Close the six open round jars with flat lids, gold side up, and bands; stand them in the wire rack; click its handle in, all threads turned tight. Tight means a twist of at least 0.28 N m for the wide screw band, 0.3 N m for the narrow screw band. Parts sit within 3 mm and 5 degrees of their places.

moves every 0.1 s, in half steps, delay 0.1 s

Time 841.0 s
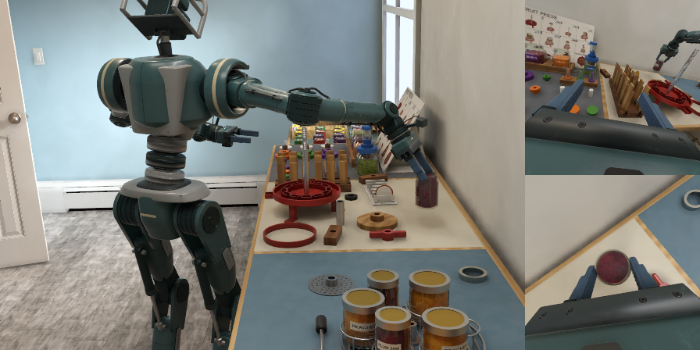C516 R612635690553582477460500408059e523576659 L489633831596508474474499403098e364607844

R446462604500444500500e483500488 L589500500502498501500
R444462603500444500500e488498492 L580500501
R442460603500444500500e493498495 L561498500500498500500
R442460603501444498500e498498499 L540500499
R444460603503444499500e505500504 L522500499
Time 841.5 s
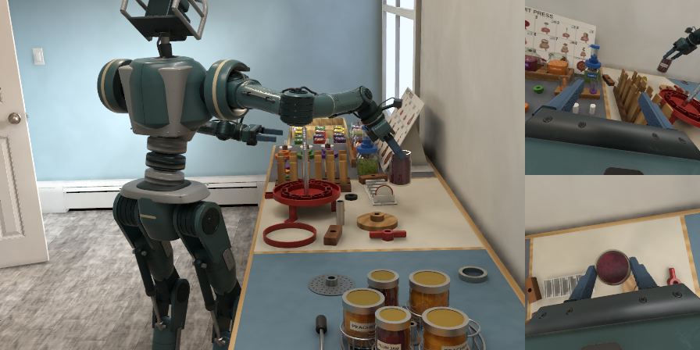C516 R598625717557582504509499400059e519575656 L511633831596509475475500403098e385609844

R442462605502444501500
R440462604500446500500
R441460602500446500500
R441460600500444500500
R439460599503444499500e534504529
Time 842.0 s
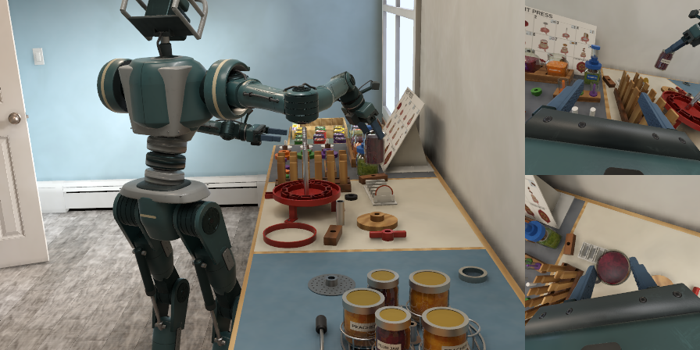C516 R582615744548582531556499417059e523574659 L514633831597509475475500403098e388609844

R437460599503446499500
R437458599500446500500
R438462597500446500500
R437468599502446501500
R436476598503444499500
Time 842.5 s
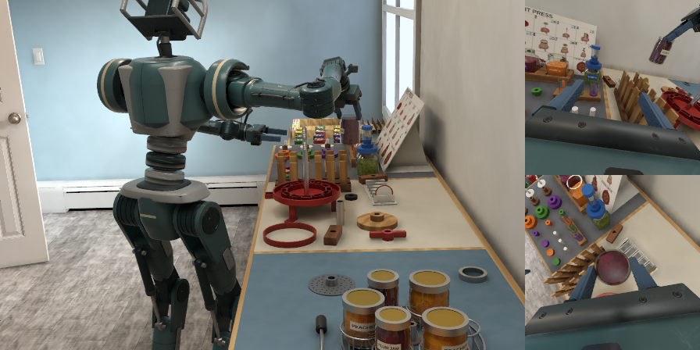C516 R566606770526582550589499455059e535573670 L514633831597509475475500403098e388609844

R434486597501442498500
R434498597500444500500
R434510596500444500500
R436522592502446501500
R439534589502446501500e529494593
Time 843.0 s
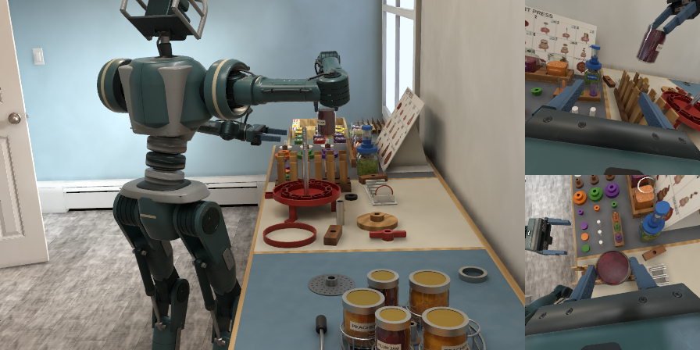C516 R549604796497582557600500506059e548569691 L514633831597509475475500403098e388609844

R440544587501448498500e523496597
R441550583501450498500e518502600
R442548575500456500500
R442540562500464500500
R443530548500474500500
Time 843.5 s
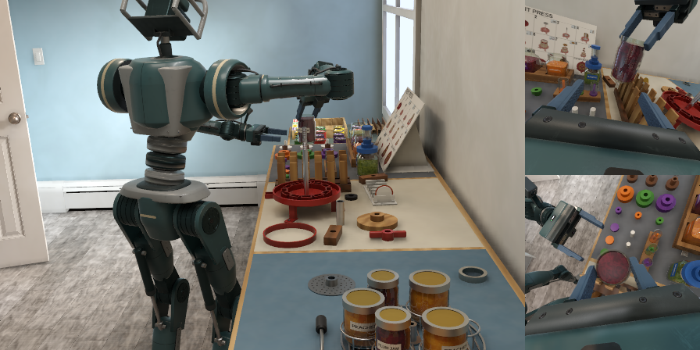C516 R533616819471582549586500550059e554570717 L514633831597509475475500403098e388609844

R443520535500484500500
R445516525500492500500
R443512518
R444510514
R450506510e498492525
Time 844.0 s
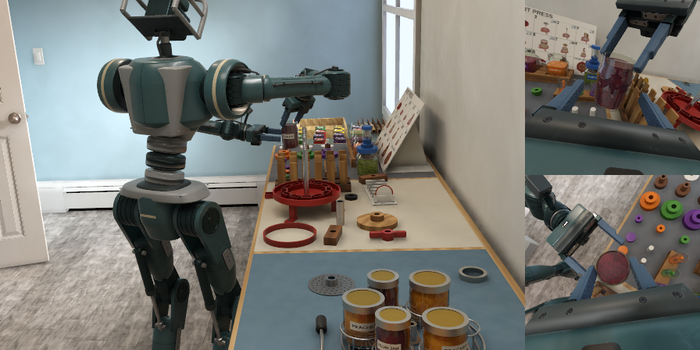C516 R517622828465582544578500562059e553572731 L514633831597509475475500403098e388609844

R461504508
R475500506
R486500504
R496500501
hold
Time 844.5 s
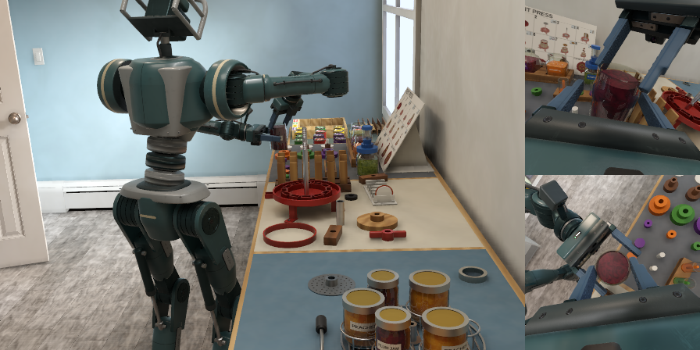C516 R508624831465582544578500562059e552571736 L514633831597509475475500403098e388609844

hold
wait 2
L500504500
L499508502500500500460
L500506500500500500460
L500502500500500500460
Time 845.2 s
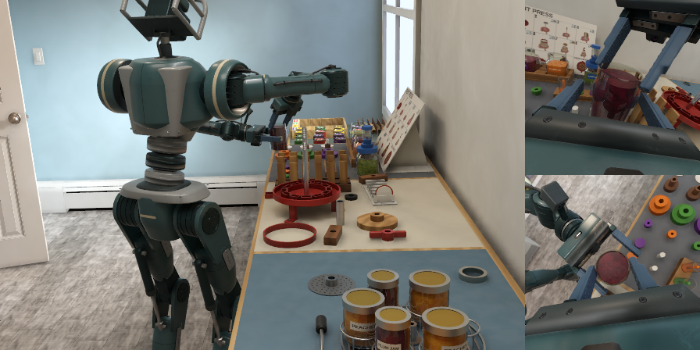C516 R508624831465582544578500562059e552571736 L514634831597509475475500403098e388610844

L500500500500500500460
L500500500500500500460
L500500500500500500460
L499500502500500500490
L499500502500500500490
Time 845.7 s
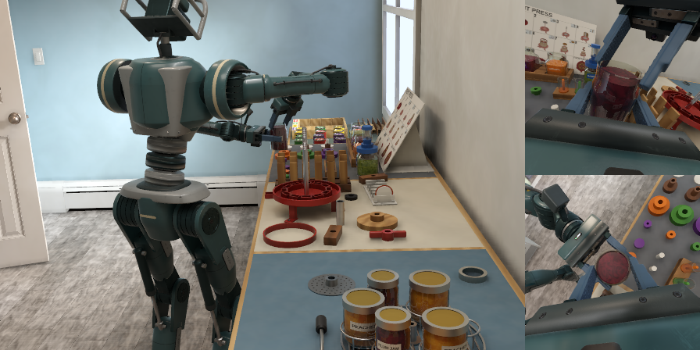C516 R508624831465582545579500562059e552571736 L514634831596509475475499403066e388610843

R499498497500498500500 L499500502500500500490
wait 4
R499500497500500500517
hold
hold
hold
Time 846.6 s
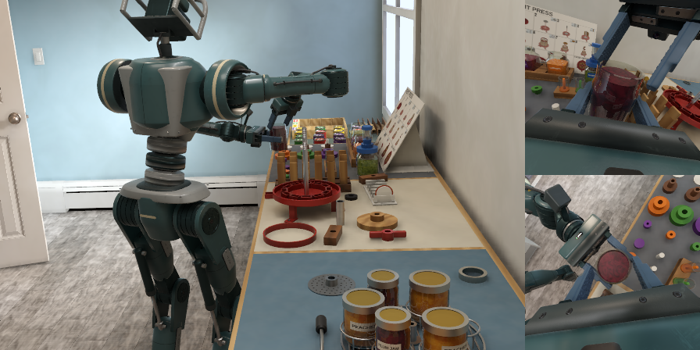C516 R508624831465582545579499562073e552571736 L514635831596509475475499403066e388610843

hold
hold
R498492499
R498476499
R513464488498502499496
R539460469493504495500
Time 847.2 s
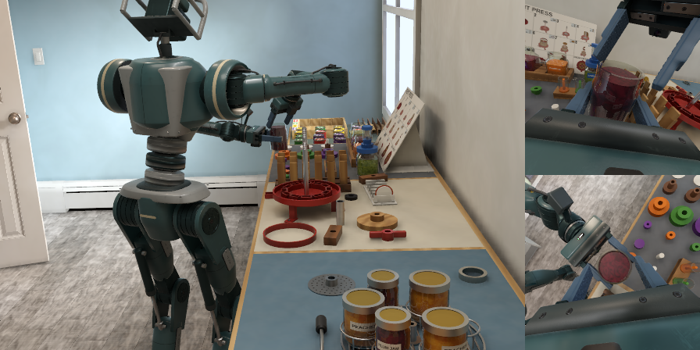C516 R508622831465582545578500562076e552571735 L514634831596509475475499403066e388610843

R566474447490508492500
R587504427486514491500
R600528416482516490500
R604536416482516490500
R602536415482514490500e495498430
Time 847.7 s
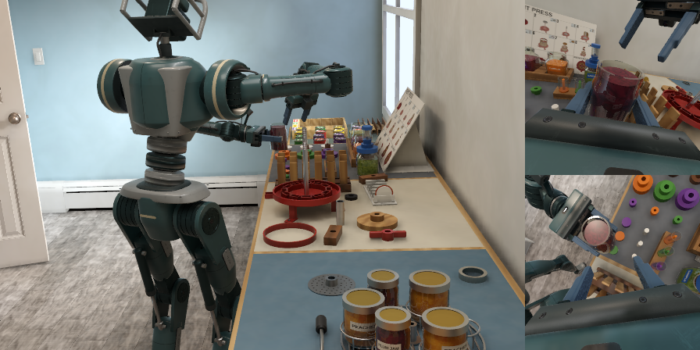C516 R526619816475588539584500554072e554569720 L514634831596509475475499403066e388610843

R603534413481516489500
R602532415481516489500
R600536415480516491500
R599538412478518490500
R596540409476520489500
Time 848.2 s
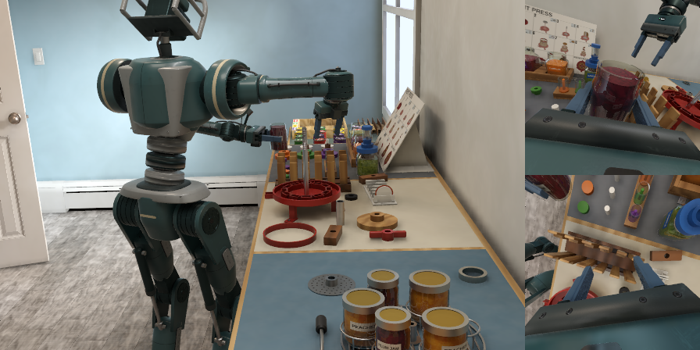C516 R553629793488596526591500542072e552570704 L514634831596509475475499403066e388610843

R592544407474522489500
R588548406470524489500
R583554402467526491500
R580556401465528492500
R572554405464528494500
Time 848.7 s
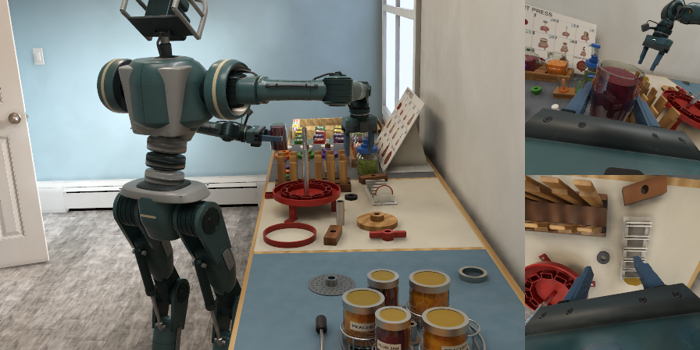C516 R578641768499600503598500522072e550572698 L514634831596509475475499403066e388610843

R560550415465526496500e508502524
R545540433472520496500
R531524456482514498500
R515514476490508499500
R505504491
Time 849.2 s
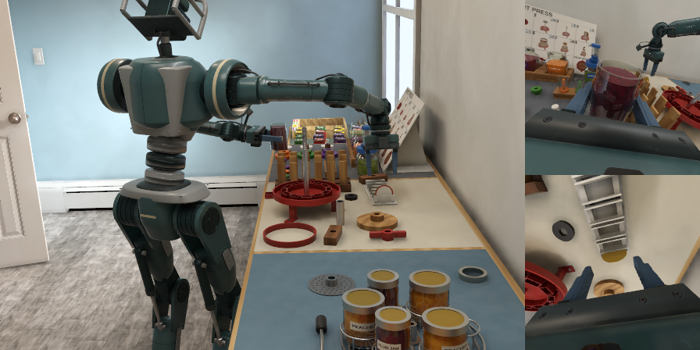C516 R592653748500597476600500501072e552573703 L514634831596509475475499403066e388610843

R501500498
hold
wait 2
R500508500
R501520498
R499536496
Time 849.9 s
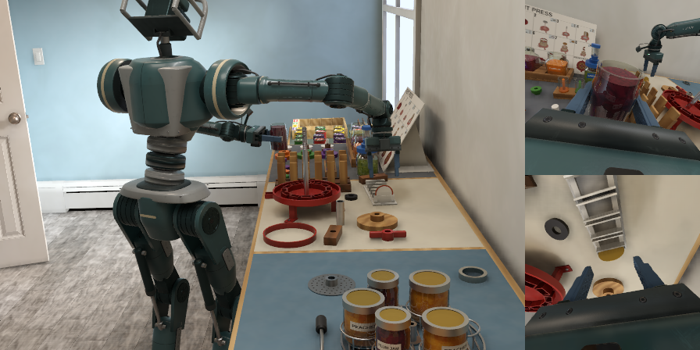C516 R593654746500597474600500500072e552574704 L514634831596509475475499403066e388610843

R499546496
R499546497
R500538500
R500528500
R500520500
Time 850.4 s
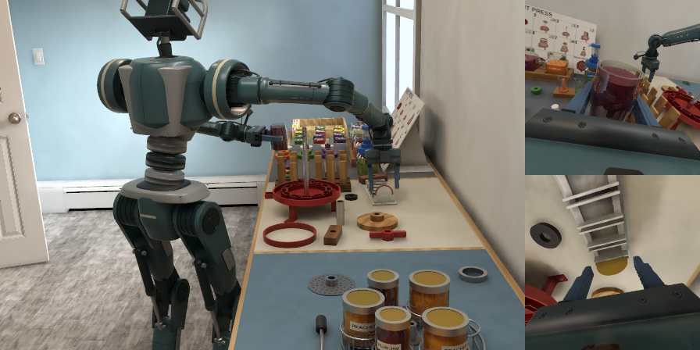C516 R593664746500597474600500500072e552577707 L514634831596509475475499403066e388610843

R500512500
R500508500
hold
hold
R500498500500500500484
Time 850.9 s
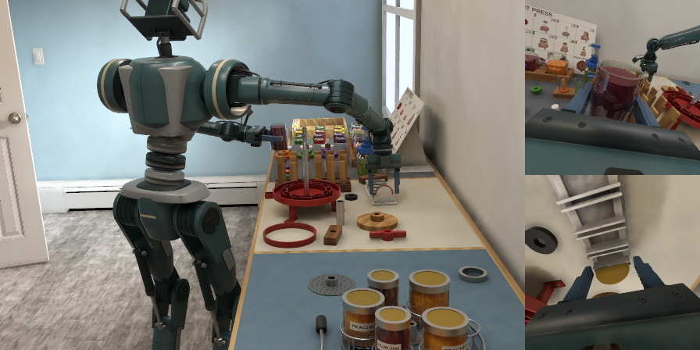C516 R593668746500597474600500500072e552578708 L514634831596509475475499403066e388610843

hold
hold
hold
R499500497500500500496
hold
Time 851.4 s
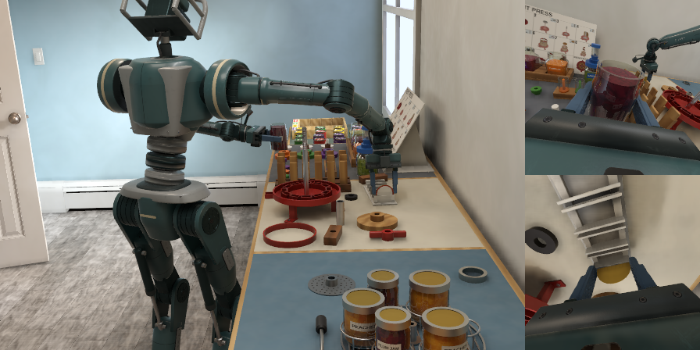C516 R593668746500597474600500500059e552578708 L514634831596509475475499403066e388610843

hold
R500500500
hold
R500498500
R500488500
R500474500
R498452499
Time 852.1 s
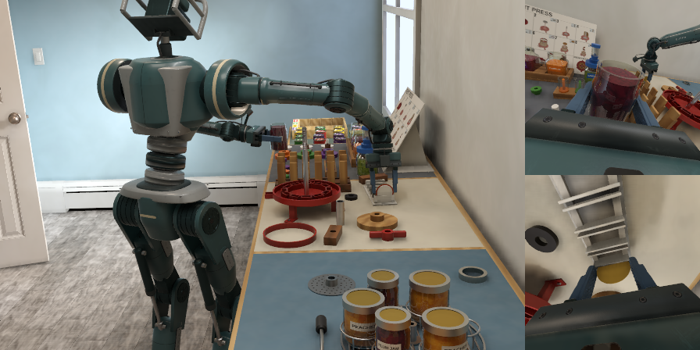C516 R593666746500597474600500500059e552577708 L514634831596509475475499403066e388610843

R497434503502498501500
R483426517510494501500
R468428535521490501500
R448430558533484503500
R430432577543478505500
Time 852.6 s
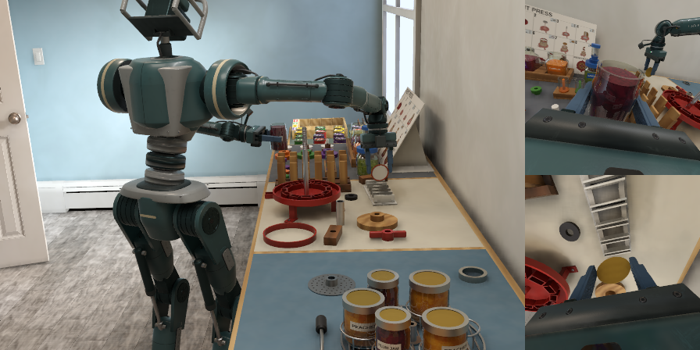C516 R588649751501599485600500505059e551573699 L514634831596509475475499403066e388610843

R423432585547474506500
R420432588548474508500
R417432590550474514500
R415434591552474516500
R412440592551472518500
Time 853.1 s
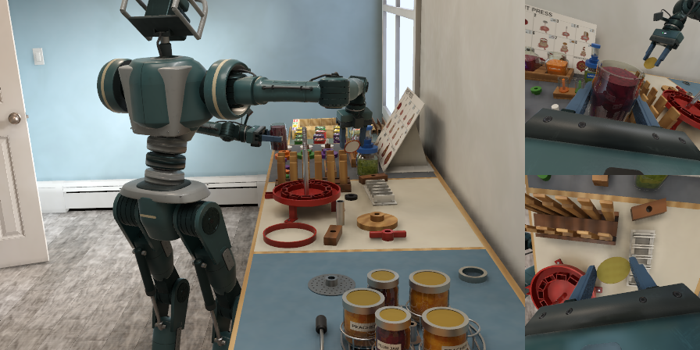C516 R567630774492596527596500528059e547571689 L514634831596509475475499403066e388610843

R408446593550472520500
R405452596551472524500
R403456595551470529500
R401462594551470531500e517498542 Le500500500
R401468594548472532500
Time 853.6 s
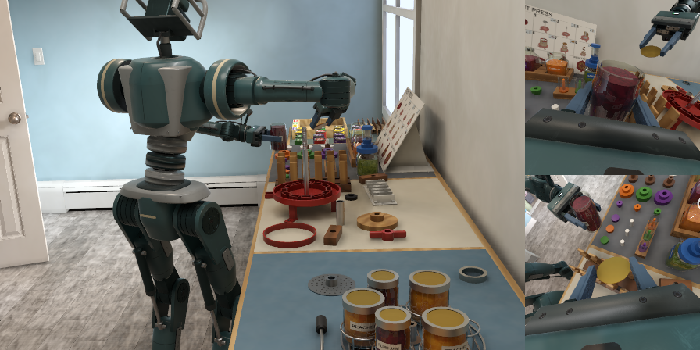C516 R542617798462571560585500553059e548571691 L514634831596509475475499403066e388610843

R406472592546474533500
R411482585539474533500
R423492573529480525500
R437502558519488517500
R447512547511494510500
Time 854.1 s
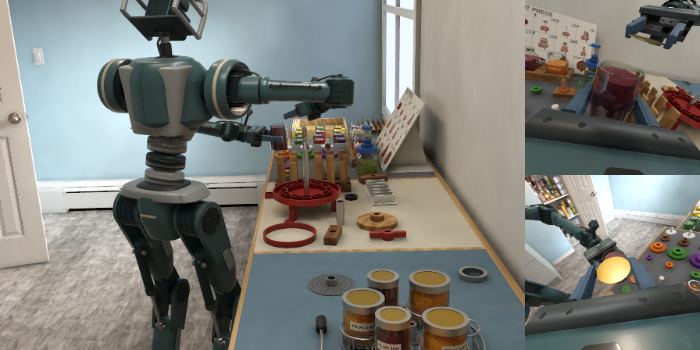C516 R519612820434535567571500570059e553575709 L514634831596509475475499403066e388610843

R456518542506496506500
R462522535
R468520529
R478514520
R487510512
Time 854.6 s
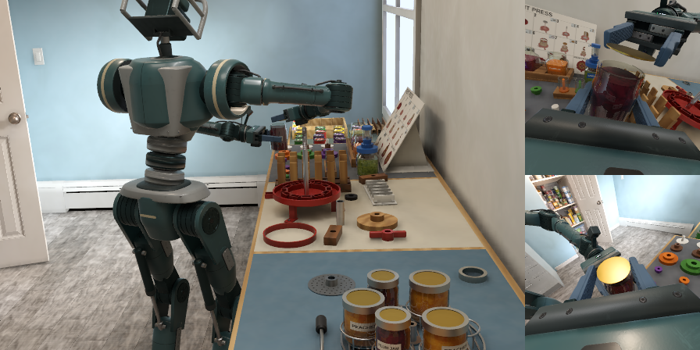C516 R509617830431529566569500572059e553581721 L514634831596509475475499403066e388610843

hold
hold
hold
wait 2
R499504502
R501506503
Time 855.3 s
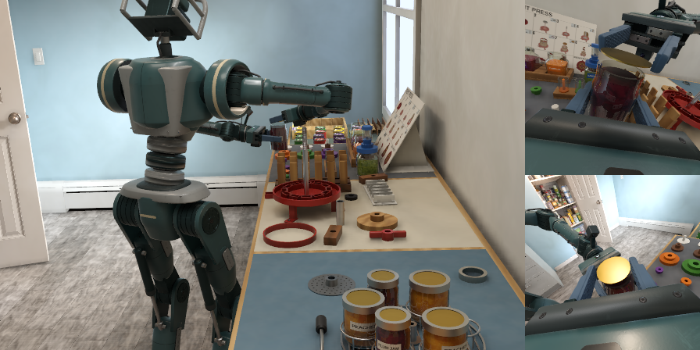C516 R508617831431529566569500572059e553581722 L514634831596509475475499403066e388610843

R501508503
R500508500
R500508500499500502500
hold
hold
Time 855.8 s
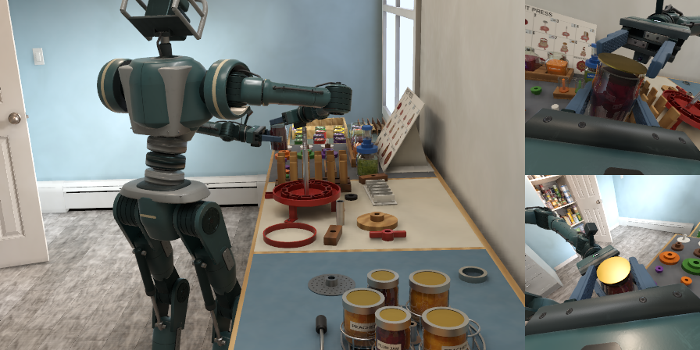C516 R508619831431529566569500572059e553583723 L514634831596509475475499403066e388610843

hold
hold
R498500499500500500513
hold
hold
hold
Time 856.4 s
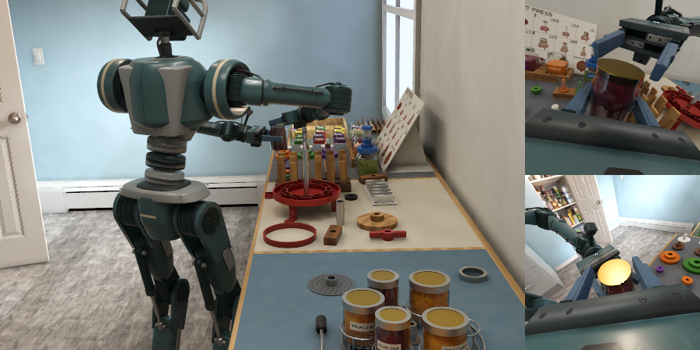C516 R508620831431529566569501572072e553583723 L514634831596509475475499403066e388610843

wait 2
R506488494
R516476484500502500514
R540468472499508497500e503472461
R565468461497514497500e502466441
R591478452494524494500
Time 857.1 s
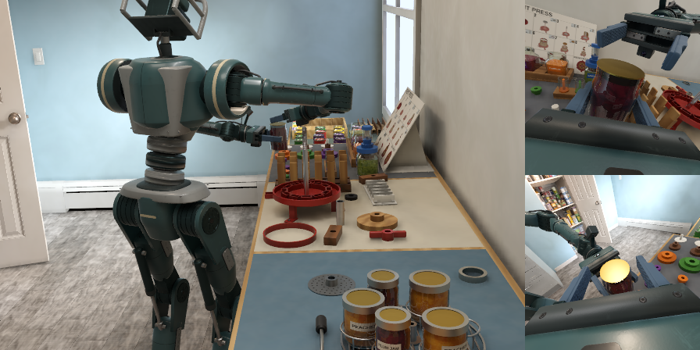C516 R512616828433530568571501570085e553580719 L514634831596509475475499403066e388610843

R608494447492532493500 L498498499
R619502447492538493500 L487496500
R619508445489540494500 L470496500
R619514445487546493500 L447498500
R619524445485550495500 L428498500
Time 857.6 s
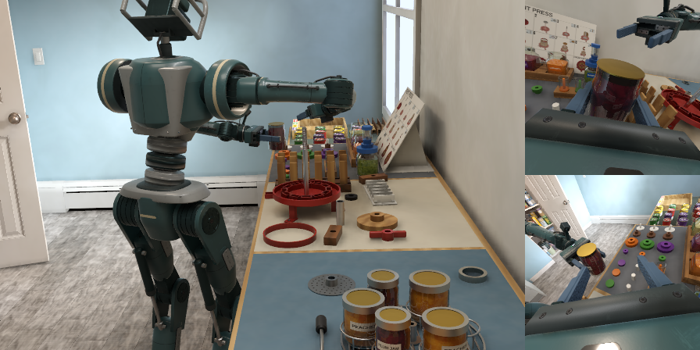C516 R540614815457538582589500546086e550574698 L511634831596509475475499403066e385610844

R619536447482556496500 L417496500
R616546448482560498500 L417494500e421488502
R596548456484554498500 L430496501500500500500e432486499
R577546463485546499500 L445498500e446490496
R566542470485542501500 L451498500e453492494
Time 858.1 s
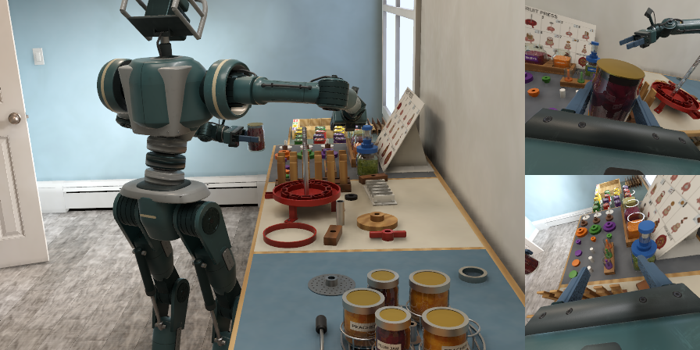C516 R570623801501552585600501499086e546572686 L491633831597509476475500403066e366608844

R562542469487540502500 L451496500e455490495
R559542470488542504500 L453494500e456490493
R557544469488542504500 L454496499e458490492
R559544470488542504500 L454498499e455488490
R571554461485554507500 L441498500e448486486
